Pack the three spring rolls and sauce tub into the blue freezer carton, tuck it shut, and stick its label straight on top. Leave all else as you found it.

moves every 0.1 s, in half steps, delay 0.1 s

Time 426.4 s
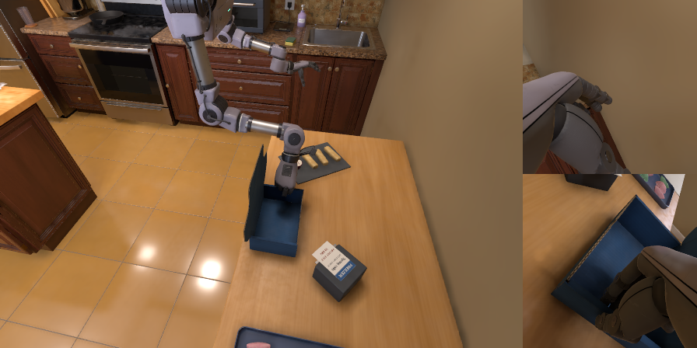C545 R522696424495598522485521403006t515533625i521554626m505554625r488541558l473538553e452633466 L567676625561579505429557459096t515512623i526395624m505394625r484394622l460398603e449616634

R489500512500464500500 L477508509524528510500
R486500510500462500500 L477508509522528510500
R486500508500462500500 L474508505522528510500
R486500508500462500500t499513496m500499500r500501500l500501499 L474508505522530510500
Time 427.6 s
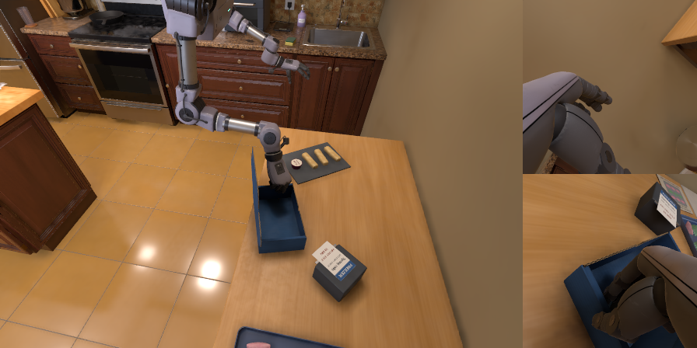C545 R512696427481597511558520421006t519532625i521556626m505550623r488543556l472540550e430632466 L550681628549586510417543536096t515512623i526395624m505394625r484394622l460398603e447597653

R487500489502462499500 L467504501519532507500
R488500487502462499500m500496498 L468504503517534508500
R487500485499464498500 L466504504517534508500
R491500482499464498500 L463504502517534508500
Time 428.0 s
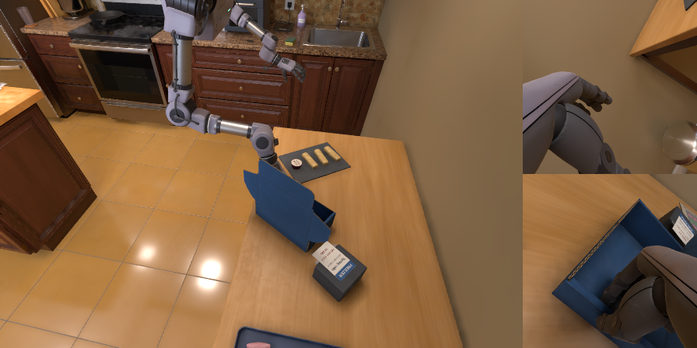C545 R509696424478597505577521440005t514533625i521554626m505552624r488543556l472540550e424630460 L543682629548587510427533560096t515512623i526395624m505394625r484394622l460398603e448590658

R492500479500462500500 L461502501515534508500
R495500476500462500500 L465502500512534507500
R497500476500462500500 L463502502512534507500
R499500473500462500500 L461500503512536507500
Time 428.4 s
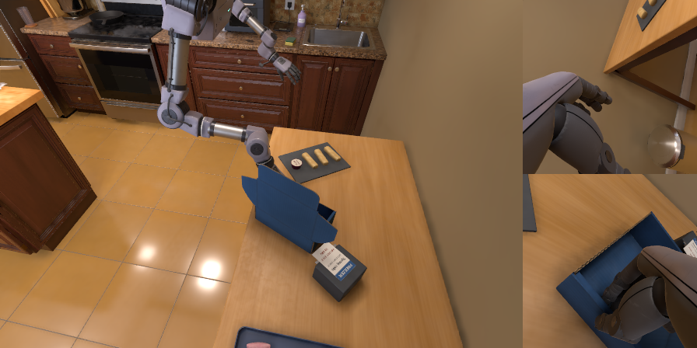C545 R507696420478598499591520463005t515532625i521554626m505551623r488543556l472540550e420627452 L536682629546589508443522579096t515512623i526395624m505394625r484394622l460398603e451583662

R501500473500462500500 L459498503512536505500
R502500472500462500500 L459498501510536505500
R504500472500462500500 L457498502508536506500
R506500471500464500500 L457496502508536506500
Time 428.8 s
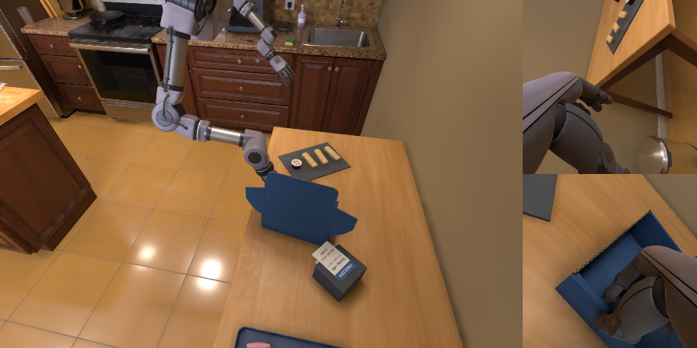C545 R507696414479597493597520488005t515532625i521554626m505551623r488543556l472540550e419624442 L527682629544590505465513593096t515512623i526395624m505394625r484394622l460398603e455576665

R510500470500462500500 L457494502508538506500
R514500469500462500500 L456494500506538507500
R516498468500462500500 L461494501504536507500
R518498470500462500500 L467494501504528505500
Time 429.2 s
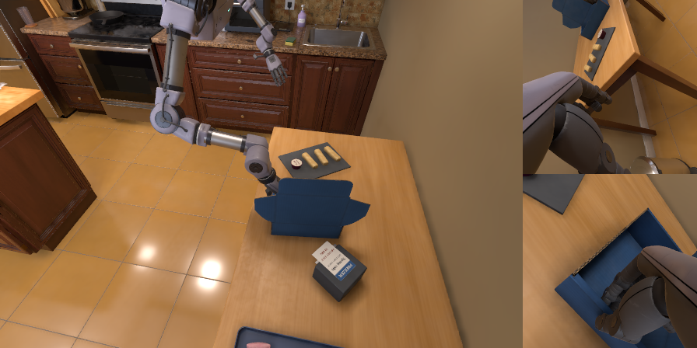C545 R509696408482597487597520514005t515533625i521554626m505551623r488543556l472540550e422621433 L518682629541591498490507599096t515512623i526395624m505394625r484394622l460398603e460569668

R520500469500462500500 L475494501501522504500
R522500469501464502500 L485496500
R524500468501462502500 L494498502501504502500
R529500469500462500500
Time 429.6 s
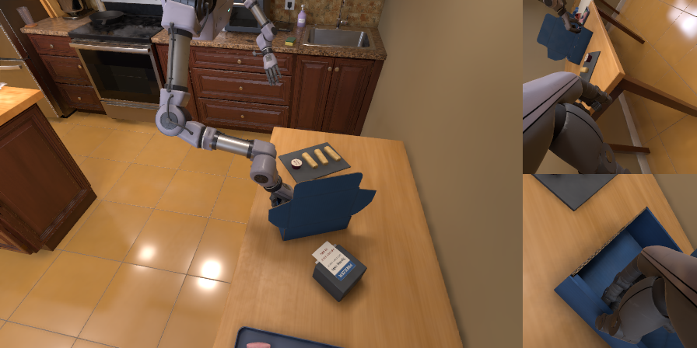C545 R514696401485597483590521540005t515532625i521554626m505551623r488543556l472540550e429619427 L513681629538592493506505600096t515512623i526395624m505394625r484394622l460398603e463565668

R529500471500462500500
R533498472500462500500
R535498471500462500500
R538500472498462501500
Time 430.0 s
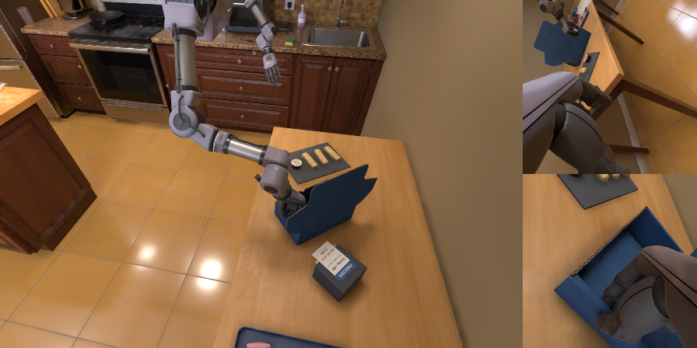C545 R520696395490597480576520562005t515532625i521554626m505551623r488543556l472540550e441618424 L513681629537593493506505600096t515512623i526395624m505394625r484394622l460398603e463565668

R540500474498462501500
R540498478500464500500
R536498481500470500500
R527500486498476501500
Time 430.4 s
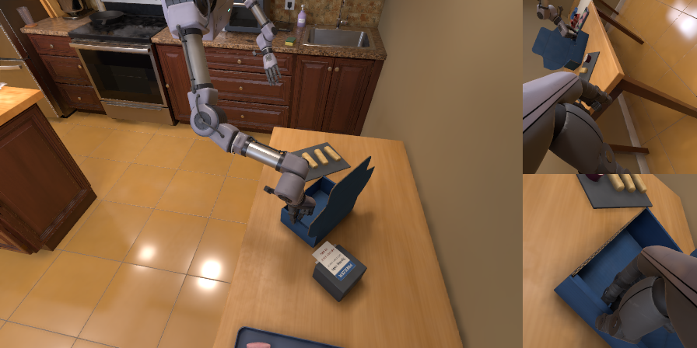C545 R528696389496598478557520580005t515532625i521554626m505551623r488543556l472540550e459616424 L513681629537593493506505600096t515512623i526395624m505394625r484394622l460398603e463565668

R521500492498482501500
hold
hold
R498500499
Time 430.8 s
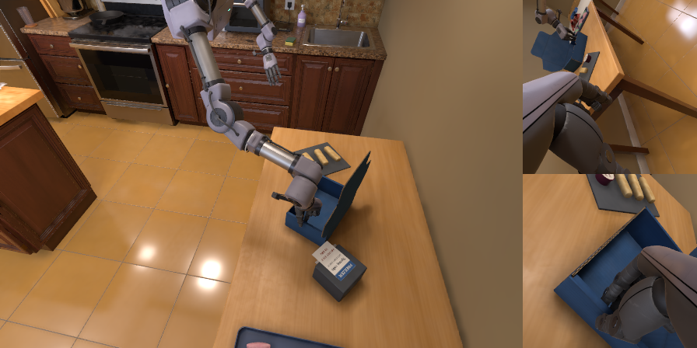C545 R533696387499597478546520586005t515533625i521554626m505551623r488543556l472540550e469613424 L513681629537593493506505600096t515512623i526395624m505394625r484394622l460398603e463565668

Rt501513496
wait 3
Lr501508501l500501501
Lr503538496l504520506
Lr505562470l511551497
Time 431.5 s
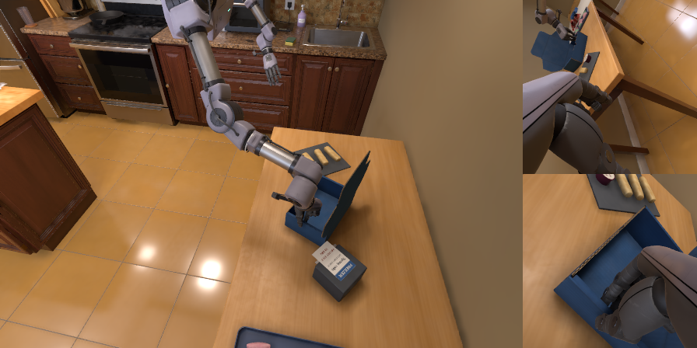C545 R532696387499597477546521586005t515533625i521554626m505551623r488543556l472540550e469613424 L513681629537593493506505600096t515512623i526395624m505394625r484396622l460398603e463565668

Lr504552450l512561470
Lr501525455l507539452
Lr500504475l502513464
hold
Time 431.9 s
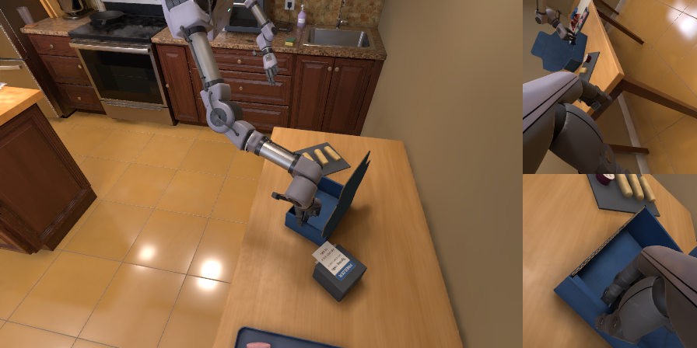C545 R532696387499597477546521586005t515533625i521554626m505551623r488543556l472540550e469613424 L513681629537593493506505600096t515512623i526395624m505394625r489460576l474463577e463565668

Lr500500496l500500496
Rt500507498i500496499m500498499 L511494501500504500500t500497501i500503501m500503500r500500498l500499497
Rt501500500i500499500m500499500 L530484502500510500500t500493501i499507501m500507500
R502498501t500499500i500501500m500501500 L556468505500518500500t500491501i499509501m500510500
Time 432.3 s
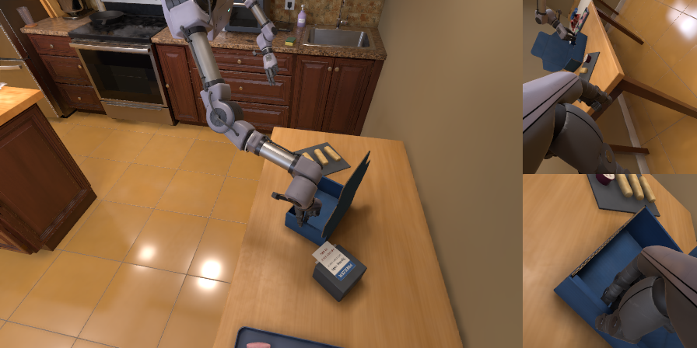C545 R532696387499597477546521586006t515532625i521554626m505552623r488543556l472540550e469613424 L513680629537593493507505600096t515512623i526395625m505394625r489460567l473463561e464565668

L579456506500526500500t500490500i499510500m500511500
R501488502t499500500i500501500m500502500 L594448508500532500500t500490500i499509500m500511500
R500472500t500499500i500502500m500502500 L596448508500532500500t500489500i499510500m500510500
R496452499t500496499i501506500m500505500 L585452507502528499500t500495500i500501500m500502500r500500499l500500499
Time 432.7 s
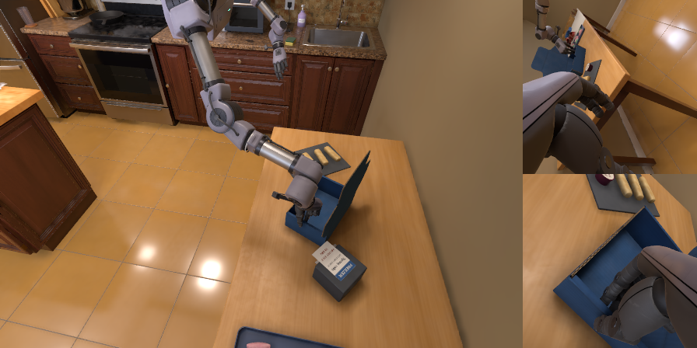C545 R533695388499597477546521586009t515530625i521556626m505553624r488543556l472540550e468613424 L528672630535593486524505597076t515499624i525408626m505408625r489460566l473463560e467567668

R492440502t500494499i501513500m500510501r500498504l500499504 L566464504502522499500t500491500i500503500m500504500r500500497l500500498
R488440508t500492499i501513499m500513501r500497506l501498506 L538478502500514500500t500498500i500501500r500499500l500499500
R486450510t500491500i501511499m500514501r500497507l501498506 L516492499i500503500r500500501l500500501
R490468509t500490500i501509499m500513501r500499506l500499504 Lt500498500i500501500r500500501l500500501
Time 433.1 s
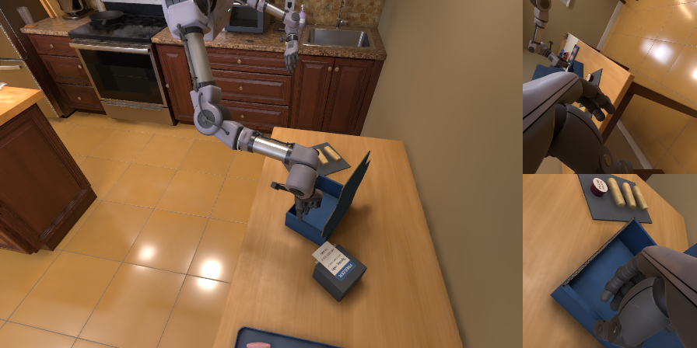C545 R531684388499597477546521586025t515524624i522567626m505563624r488541559l473539554e459613420 L542664631532593481540505592061t515490624i524413626m505414625r489460565l473462559e469580664

R495486504t500490500i501510500m500512501l500499503 L500500500t500501500i500502500
Rt500489500i501510500m500511500l500500502
Rt500489500i501511500m500511500r500500501
Rt500490500i501510500m500510500
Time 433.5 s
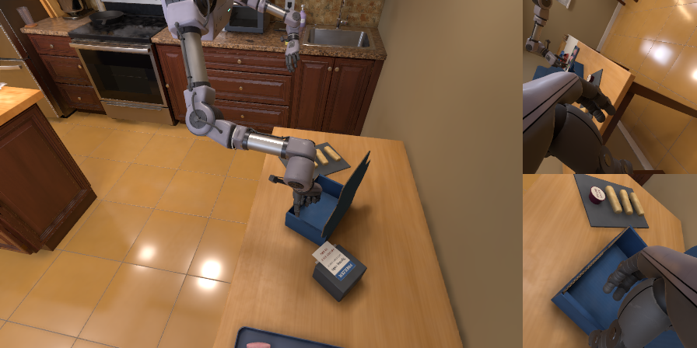C545 R530680389499597477546521586052t515512624i523579625m505579625r489540565l473537559e455612418 L542664631532593481540505591061t515491624i524415626m505415625r489460566l473462560e469580663

Rt500494500 B500499499
Rt500498500 B500495492
Rt500501500 B500487480
B499478467
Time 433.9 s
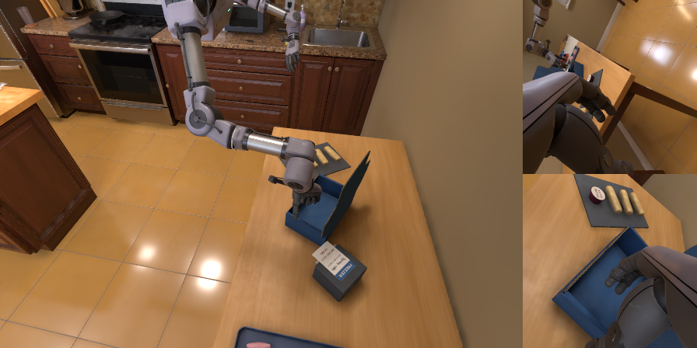C545 R529680388498597477547521586071t515503624i524589625m505589625r489540566l473538559e454612418 L543664630532593481541505591061t515491624i524415626m505415625r489460566l473462560e470580662

B498470455
B498464444
B498459436
B497454429
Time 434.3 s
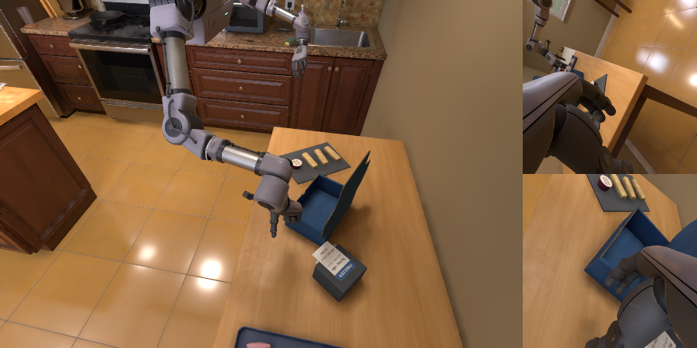C545 R508680367496597478557521579070t515504624i524589625m505589625r489540566l473538559e438612406 L551664606530593477552505586061t515491624i524415626m505415625r489460566l473462560e483580647

B496450423
B495448419
B496449420
B496449420
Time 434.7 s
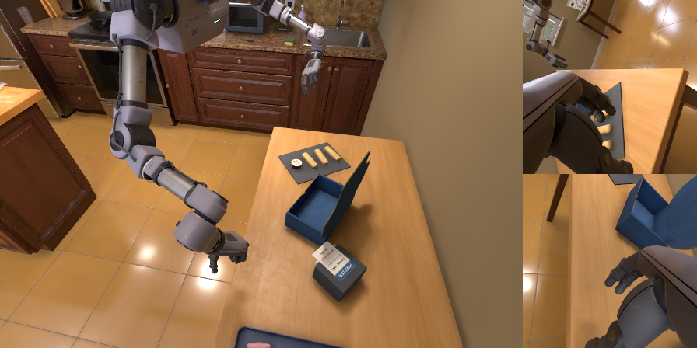C545 R467679337491597479573521565070t515504624i524589625m505589625r489540566l473538559e406612390 L560664561524593471569505572061t515491624i524415626m505415625r489460566l473462560e502580616

B496451424
B497455431
B497460437
B498467448
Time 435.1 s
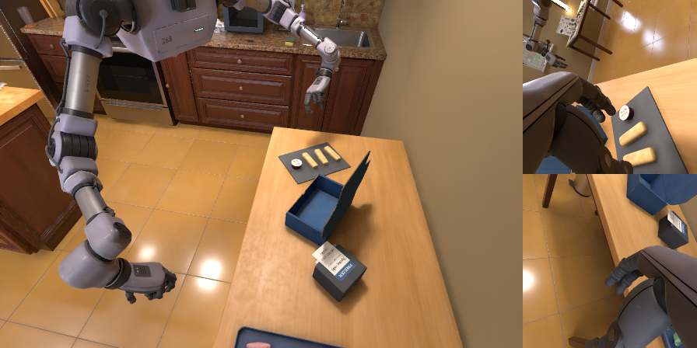C545 R418680317487597482585521548070t515504624i524589625m505589625r489540566l473538559e370612382 L558664515517593467583505556061t515491624i524415626m505415625r489460566l473462560e514580581

B498473458
B499481471
B500490484
R503502503
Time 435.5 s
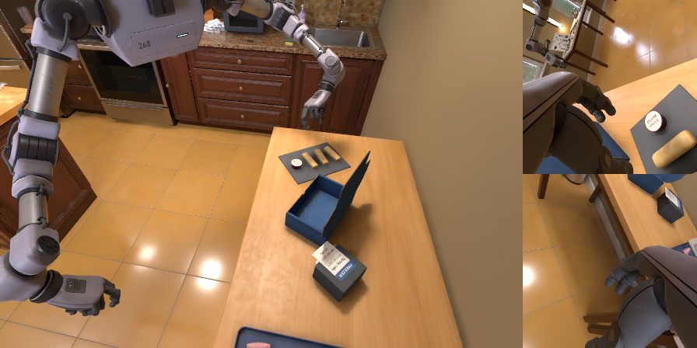C545 R388680310485597483591521537070t515504624i524589625m505589625r489540566l473538559e349612381 L552664488512593465589505545061t515491624i524415626m505415625r489460566l473462560e517580560

hold
hold
hold
hold
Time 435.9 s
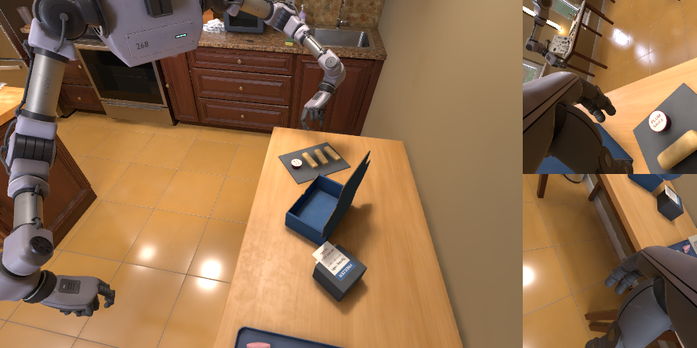C545 R386680310484597484591521536070t515504624i524589625m505589625r489540566l473538559e348612381 L552664487512593464590505544061t515491624i524415626m505415625r489460566l473462560e517580559

hold
R500502500 L500502500
R500512500e500512500 L500512500e500512500
R500526500e500528500 L500526500e500526500
R500540500e500540500 L500540500e500540500
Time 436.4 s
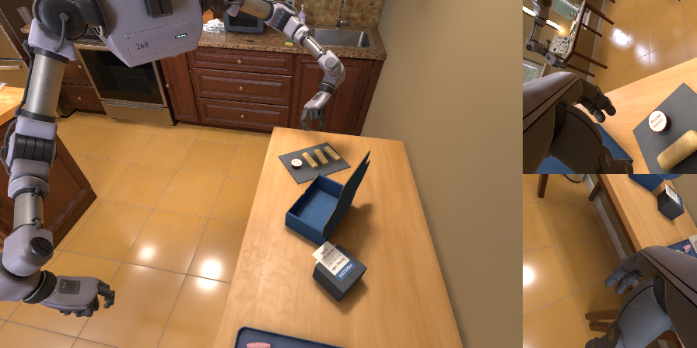C545 R386681310484597483591521536070t515504624i524589625m505589625r489540566l473538559e348613381 L552665487512593464590505544061t515491624i524415626m505415625r489460566l473462560e517581559

R500550500e504546501 L500550500e495554497
R500554500e506546500 L500554500e493560496
R500548500e504542501 L500548500e495552497
R500540500e500542500 L500542500e500542500
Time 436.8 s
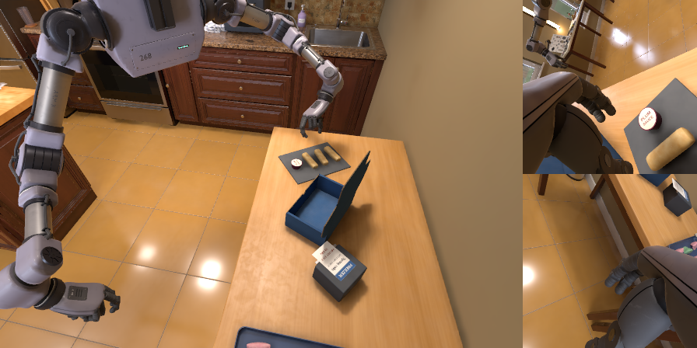C545 R386691310484597484591521536070t515504624i524589625m505589625r489540566l473538559e349622381 L552674487512593464590505544061t515491624i524415626m505415625r489460566l473462560e516592558

R500538500e498542501 L500538500e502536501
R500540500e498542501 L500540500e502538501
R500542500e500542500 L500542500e500542500
R499542498e500542500 L500544500e500544500
